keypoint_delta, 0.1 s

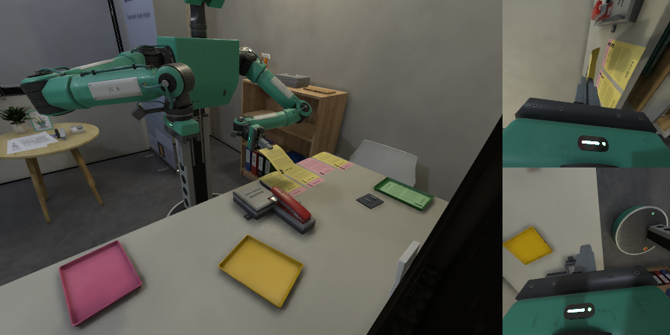R -171 291 549, 0 100 0, -64 0 77, 0. L 92 391 874, 63 17 -76, -11 99 13, 2. Base. Camera 1361, 2 49 87, 100 -4 0

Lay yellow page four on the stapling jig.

R500500500503500496497500503 L443494460500495499499504500 B500500500
